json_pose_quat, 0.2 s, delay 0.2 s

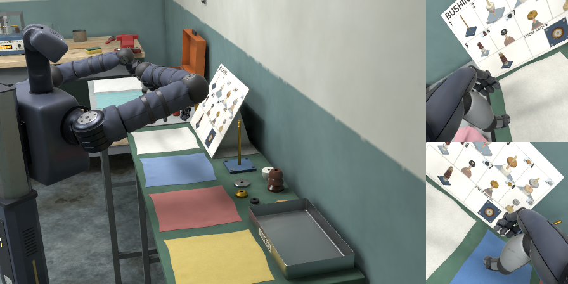R 522 -106 161, 3 6 -100, 89 -45 0, 52, tips 15 14 124, 21 80 125, 4 80 125, -12 81 122, -27 83 109. L 636 120 152, -3 -7 -100, -89 46 0, 52, tips 15 -13 124, 21 -80 125, 4 -80 125, -12 -81 122, -28 -83 109. Base. Camera -839 -1511 843, 69 62 -37, 66 -75 -2
{"right": {"position": [0.522, -0.106, 0.161], "rotation": [0.018, -0.852, -0.523, -0.029], "gripper": 0.052, "thumb": [0.015, 0.014, 0.124], "index": [0.021, 0.080, 0.125], "middle": [0.004, 0.080, 0.125], "ring": [-0.012, 0.081, 0.122], "little": [-0.027, 0.083, 0.109]}, "left": {"position": [0.636, 0.120, 0.152], "rotation": [0.032, 0.520, -0.853, 0.020], "gripper": 0.052, "thumb": [0.015, -0.013, 0.124], "index": [0.021, -0.080, 0.125], "middle": [0.004, -0.080, 0.125], "ring": [-0.012, -0.081, 0.122], "little": [-0.028, -0.083, 0.109]}, "base": [0.000, 0.000, 0.000]}

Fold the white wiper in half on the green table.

{"right": {"position": [0.540, -0.063, 0.124], "rotation": [0.021, -0.872, -0.487, -0.040], "thumb": [0.015, 0.013, 0.124], "middle": [0.004, 0.081, 0.125]}, "left": {"position": [0.651, 0.124, 0.114], "rotation": [0.038, 0.489, -0.871, 0.020], "middle": [0.004, -0.081, 0.125], "little": [-0.027, -0.082, 0.109]}}
